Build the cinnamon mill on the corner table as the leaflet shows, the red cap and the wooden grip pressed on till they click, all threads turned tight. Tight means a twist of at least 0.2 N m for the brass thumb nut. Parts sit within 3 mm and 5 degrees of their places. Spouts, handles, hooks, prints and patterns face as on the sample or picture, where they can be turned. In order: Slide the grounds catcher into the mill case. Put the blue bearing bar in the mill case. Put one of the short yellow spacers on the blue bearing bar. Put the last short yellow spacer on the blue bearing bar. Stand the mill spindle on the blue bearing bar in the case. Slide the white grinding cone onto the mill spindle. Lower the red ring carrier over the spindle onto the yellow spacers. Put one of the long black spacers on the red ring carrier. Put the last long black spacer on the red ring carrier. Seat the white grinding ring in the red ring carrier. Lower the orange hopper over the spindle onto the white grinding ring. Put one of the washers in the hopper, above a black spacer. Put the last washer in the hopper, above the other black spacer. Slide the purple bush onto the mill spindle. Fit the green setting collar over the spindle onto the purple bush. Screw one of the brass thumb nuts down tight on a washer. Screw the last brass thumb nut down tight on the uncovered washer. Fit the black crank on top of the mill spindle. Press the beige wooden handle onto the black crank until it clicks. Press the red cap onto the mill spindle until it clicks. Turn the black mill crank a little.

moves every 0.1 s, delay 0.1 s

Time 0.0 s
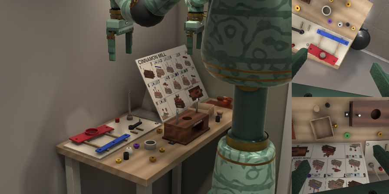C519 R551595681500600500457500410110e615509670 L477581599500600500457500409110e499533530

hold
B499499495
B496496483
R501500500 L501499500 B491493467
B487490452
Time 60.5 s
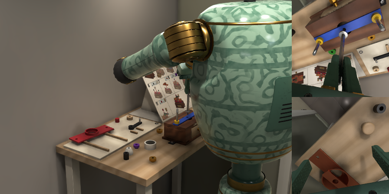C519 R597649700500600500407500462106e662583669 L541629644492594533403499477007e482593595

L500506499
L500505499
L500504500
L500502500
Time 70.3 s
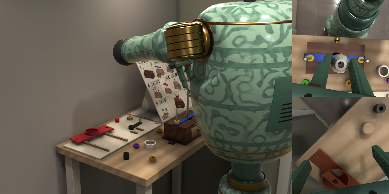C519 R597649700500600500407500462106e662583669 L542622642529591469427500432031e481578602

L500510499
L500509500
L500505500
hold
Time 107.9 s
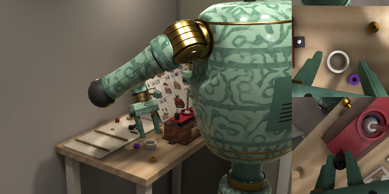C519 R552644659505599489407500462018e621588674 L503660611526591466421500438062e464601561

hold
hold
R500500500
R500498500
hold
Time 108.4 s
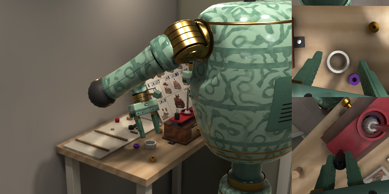C519 R552644659505599489407500462018e621588674 L503661610526591466421500438062e464601561

R501500500
R501502500
R500504500
hold
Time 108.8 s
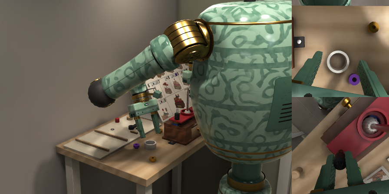C519 R553644659505599489407500462018e621588674 L503660610526591467421500438062e464601561

hold
hold
R500501500
R500498500
hold
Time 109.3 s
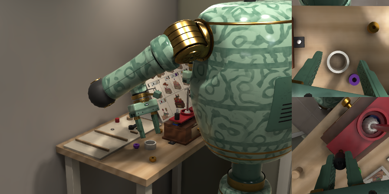C519 R552643659505599489407500462018e621588674 L503661610526591466421500438062e464601561

R500500500
R500503500
R500504500e500506497
hold
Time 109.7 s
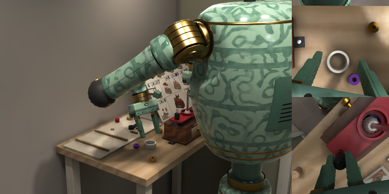C519 R552644659505599489407500462018e621588674 L503660610526591466421500438062e464601561

hold
hold
R500504499 L501506500
R500509499 L501513499
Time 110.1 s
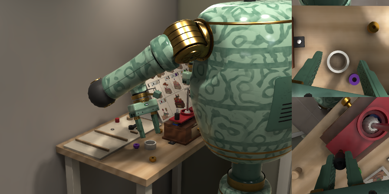C519 R552645659505599489407500462018e621589674 L503661611526591467421500438062e464601561

R500512500 L500515499
R500513500 L500515499
R500510500 L501513500
R500506500 L500511500
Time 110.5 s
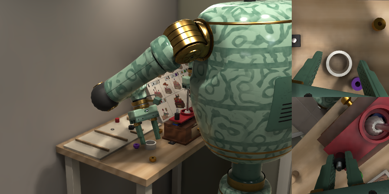C519 R552650659505599489407500462018e621592672 L504668610526590466421500438062e466604561

L500506500
hold
hold
R500501499500500500540 L500500499500500500460
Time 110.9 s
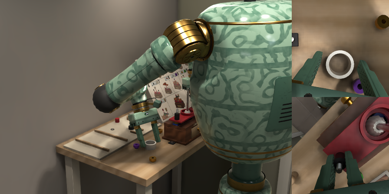C519 R552651659505599489407500462018e621593672 L504670610526591466421500438062e467606561

R500501499500500500540 L500500499500500500460
R500501499500500500540 L500500500500500500460
L500500500500500500490
R500499499 L500500500500500500490
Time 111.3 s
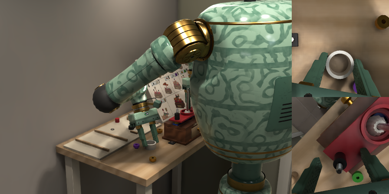C519 R552651659505599489407500462068e621593672 L504670610526591466421500438045e467606561

R500492500 L500500500500500500490
R501483500 L500498500
R502470502500499500500 L499492502
R506462507500497500500 L499483506
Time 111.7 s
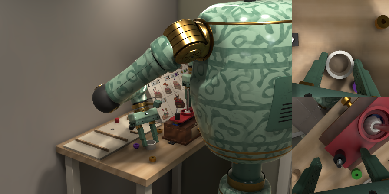C519 R553646659505599489408500462068e621591673 L504669610526590466421500438045e467606561

R518472519501494500500e518484508 L503471514e495489513
R530489531502492500500 L510461522e497485522
R535503538501491501500 L518458526500500500500
R535509539501491501500 L523459527
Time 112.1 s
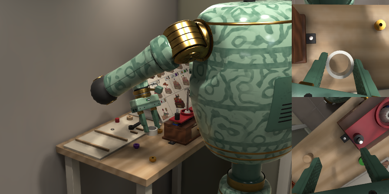C519 R562636669505600491412500453068e629584676 L506655618526591467421500438045e465601567

R534513537502491500500 L526460526
R533514536502491500500 L528462525
R533515537502491501500 L530463525
R534515537502491501500 L531463526e516480534
